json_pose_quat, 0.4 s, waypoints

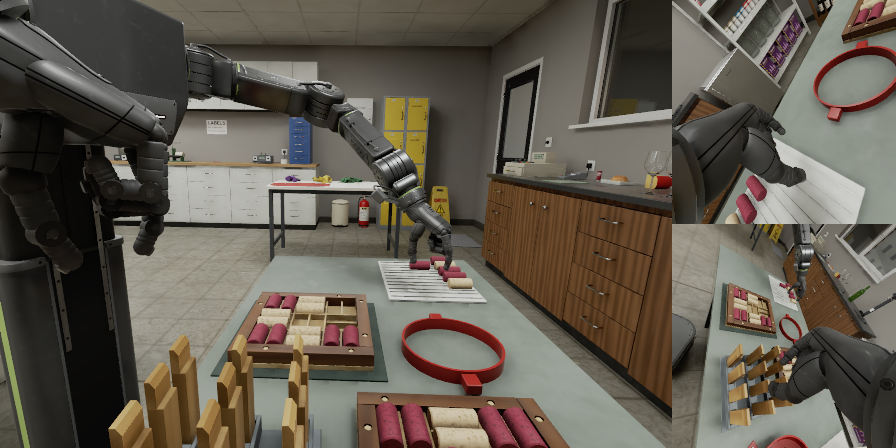R 452 -300 243, 0 0 -100, 34 94 0, 15, tips 12 20 104, 13 60 105, 5 36 62, -9 34 55, -18 32 50. L 609 236 88, -1 -1 -100, -97 23 1, 36, tips 13 -6 105, 13 -73 106, 5 -37 62, -8 -34 56, -18 -33 50. Base. Camera 652 -443 301, -33 92 -21, 94 34 2
{"right": {"position": [0.452, -0.300, 0.243], "rotation": [0.000, 0.175, 0.985, 0.002], "gripper": 0.015, "thumb": [0.012, 0.020, 0.104], "index": [0.013, 0.060, 0.105], "middle": [0.005, 0.036, 0.062], "ring": [-0.009, 0.034, 0.055], "little": [-0.018, 0.032, 0.050]}, "left": {"position": [0.609, 0.236, 0.088], "rotation": [0.005, 0.620, -0.785, 0.001], "gripper": 0.036, "thumb": [0.013, -0.006, 0.105], "index": [0.013, -0.073, 0.106], "middle": [0.005, -0.037, 0.062], "ring": [-0.008, -0.034, 0.056], "little": [-0.018, -0.033, 0.050]}, "base": [0.000, 0.000, 0.000]}

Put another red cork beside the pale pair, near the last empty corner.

{"right": {"thumb": [0.013, 0.020, 0.104], "little": [-0.017, 0.033, 0.049]}, "left": {"position": [0.655, 0.354, 0.075], "rotation": [0.001, 0.808, -0.589, 0.002], "ring": [-0.008, -0.034, 0.055], "little": [-0.017, -0.033, 0.050]}}
